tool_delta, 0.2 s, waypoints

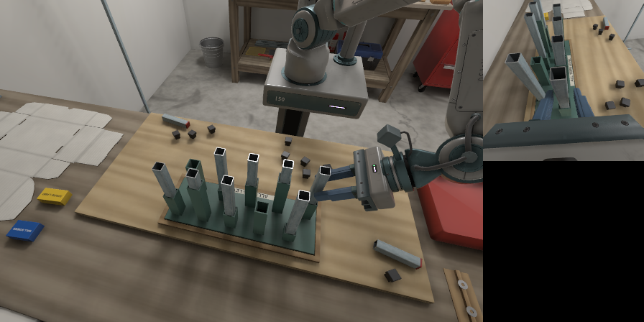R 165 405 259, -77 61 18, 24 1 97, 36. Base. Camera 559, -1 77 63, 100 1 0

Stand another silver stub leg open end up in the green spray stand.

R500500494500500500500 B500500500
